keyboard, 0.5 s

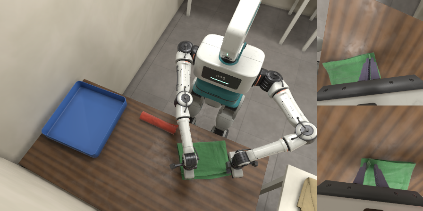R 129 1342 302, 1 100 0, -5 0 100, 29. L 374 1343 307, 0 100 1, 5 1 -100, 4. Base. Camera 1371, -2 87 48, 100 2 0

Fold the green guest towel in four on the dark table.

L> z22
